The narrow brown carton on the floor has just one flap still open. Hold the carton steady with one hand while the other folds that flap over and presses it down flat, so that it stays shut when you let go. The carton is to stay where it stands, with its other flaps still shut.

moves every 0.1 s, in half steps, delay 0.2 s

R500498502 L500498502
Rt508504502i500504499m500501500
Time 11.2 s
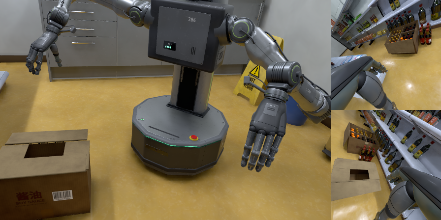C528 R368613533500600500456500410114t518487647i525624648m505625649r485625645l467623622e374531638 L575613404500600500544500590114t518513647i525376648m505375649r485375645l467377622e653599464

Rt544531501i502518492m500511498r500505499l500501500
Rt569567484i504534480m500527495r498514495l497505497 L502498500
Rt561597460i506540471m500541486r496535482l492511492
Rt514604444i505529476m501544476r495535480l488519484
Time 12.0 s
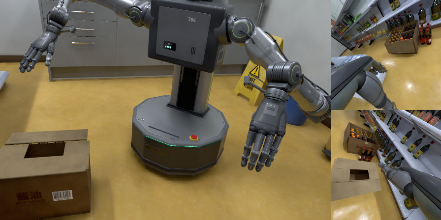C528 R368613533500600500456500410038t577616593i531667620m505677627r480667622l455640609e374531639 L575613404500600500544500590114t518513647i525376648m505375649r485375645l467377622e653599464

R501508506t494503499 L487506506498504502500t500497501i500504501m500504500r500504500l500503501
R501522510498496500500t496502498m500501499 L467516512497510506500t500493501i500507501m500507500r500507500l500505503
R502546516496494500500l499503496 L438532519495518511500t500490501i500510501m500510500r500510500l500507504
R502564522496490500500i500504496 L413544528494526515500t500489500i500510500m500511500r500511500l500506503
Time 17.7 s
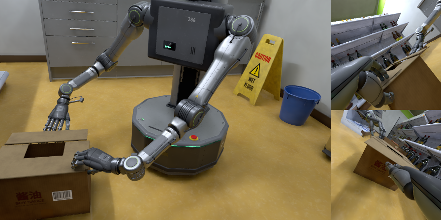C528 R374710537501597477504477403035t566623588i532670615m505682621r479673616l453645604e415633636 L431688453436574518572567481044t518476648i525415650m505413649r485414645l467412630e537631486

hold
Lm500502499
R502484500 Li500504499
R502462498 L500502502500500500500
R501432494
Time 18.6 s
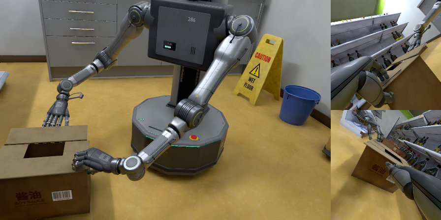C528 R374701536501597477504477403035t566623588i532670615m505682622r479673616l453645604e413629639 L431688453435574518572567480043t519475648i525415649m505413649r485418645l467417630e537631486

R516424442
R520440427
R523458417
R524480411
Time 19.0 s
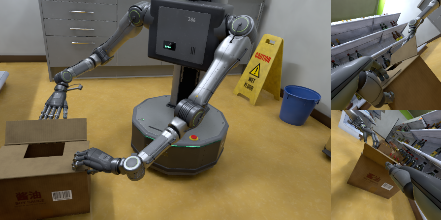C528 R376686529501597478504478403035t566623588i532670615m505682622r479673616l453645604e407625640 L431688453435574518572567480043t519475648i525415649m505413649r485418645l467417630e537631486

R526500411
R524522413m501502498
R523540421
R519552435
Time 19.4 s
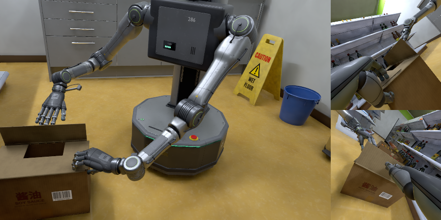C528 R379681515501597478504478403035t566623588i532670615m505682622r479673616l453645604e408631629 L431688453435574518572567480043t519475648i525415649m505413649r485418645l467417630e537631486

R515556450m500501499
R510554467m500499500
R506550481
R503542490
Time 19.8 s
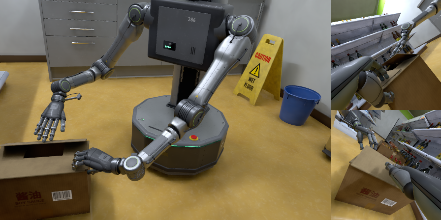C528 R382689503502597477504477403036t566623588i532670615m506684620r479673616l453645603e414639615 L431688453435574518572567480043t519475648i525415649m505413649r485418645l467417630e537631486

R502534498
R502524500m500499501
Rm500500501
Ri500500501m500499502r500500499
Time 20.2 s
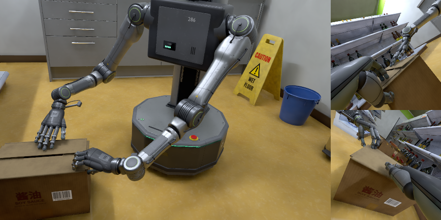C528 R383697500501597477504477403036t566623588i532670615m505683619r479673616l453645603e417642611 L431688453435574518572567480043t519475648i525415649m505413649r485418645l467417630e537631486

Rr500499500
Rm500497504
Ri500500499m500496505r500499502
R500498502r500498502 Lt499496499i500503499m500501500
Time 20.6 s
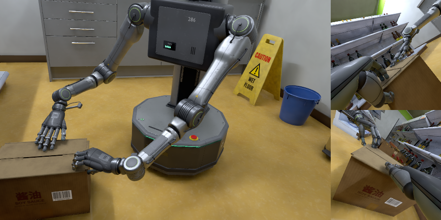C528 R383698500501597476504476403037t566623588i532672614m505685618r479673614l453645603e418643611 L431688453435574518572567480043t519475648i525415649m505413649r485418645l467417630e537631486

R500480504i500500499m500496505 Lt500499500i500501500r500501500
R499458508i500499502m500495506 L502498504t500501500i500499500m500499500r500499500
R494430521i500499502r500500501 L515484506l500499500
R492412533m500499500r500501500 L531468511t500501500i500499500m500498500r500498500l500498500
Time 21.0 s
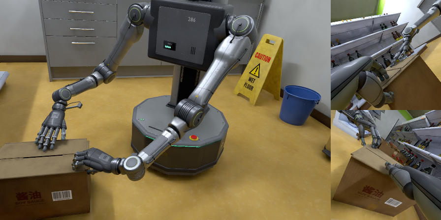C528 R383698500501597476504476403037t566623588i532672614m505684620r479672616l453645603e418643611 L431688453435574518572567480043t519475648i525415649m505413649r485418645l467417630e537631486

R489412546m500502498 L548450513t500503500i500498500m500498500r500497500l500497500
R488424552m500503497r500500499 L558440516t500506500i500494500m500494500r500491500l500490500
R485434560m500502498l499502497 L562436517t499508500i500491500m500491500r500488500l500486500
R482438572 L550448515t499510500i500489500m500489500r500486500l501485500
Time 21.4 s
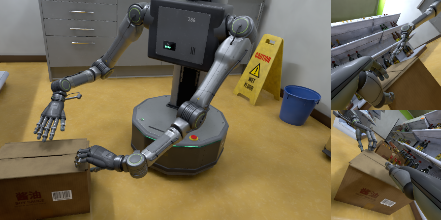C528 R382685505501597477504477403035t566623588i532671616m505681623r479672617l453645603e412637619 L435684454436574518572567480046t519476648i525414649m505411649r485416645l467416630e541637492

R484448570 L531468509t499511500i500489500m500489500r500488500l501487500
R489468547 Li500492500m500493500
Lt500504500m500498500
hold
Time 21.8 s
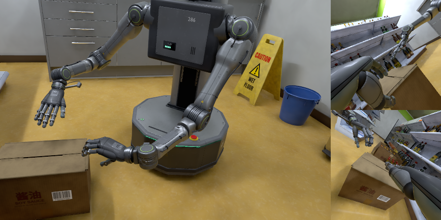C528 R379675516501597477504477403036t566623588i532671616m505683621r479672616l453644604e404627632 L443676456436574517572567481069t518487648i525402649m505399649r485401645l467398630e548644501

R500496502
hold
hold
R502498500
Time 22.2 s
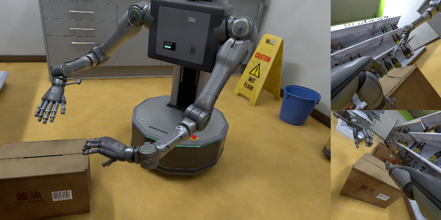C528 R378673519501597477504477403036t566623588i532671616m505683621r479672616l453644604e403624634 L444675456436574518572567481076t518491648i525398649m505397649r485397645l468395630e548644501

hold
hold
hold
hold
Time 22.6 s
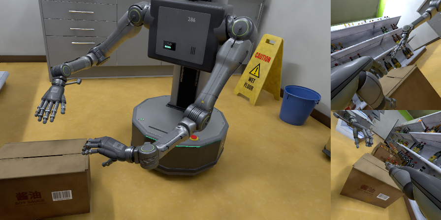C528 R378673519501597477504477403036t566623588i532671616m505683621r479672616l453644604e403624634 L444675456436574518572567481076t518491648i525398649m505397649r485397645l468395630e548644501

hold
hold
hold
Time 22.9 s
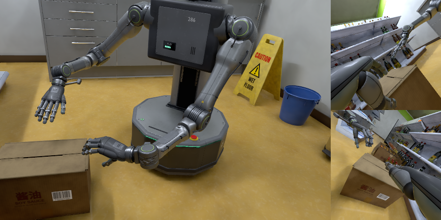C528 R378673519501597477504477403036t566623588i532671616m505683621r479672616l453644604e403624634 L444675456436574518572567481076t518491648i525398649m505397649r485397645l468395630e548644501

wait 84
Rl500501498
hold
Rl499502497
Rl499503496
Rl499503496
hold
hold
hold
hold
hold
hold
hold
hold
hold
hold
hold
hold
hold
hold
hold
hold
hold
hold
hold
hold
hold
hold
hold
hold
hold
hold
hold
hold
hold
hold
hold
hold
hold
hold
hold
hold
hold
hold
hold
hold
hold
hold
Rl500502497
done
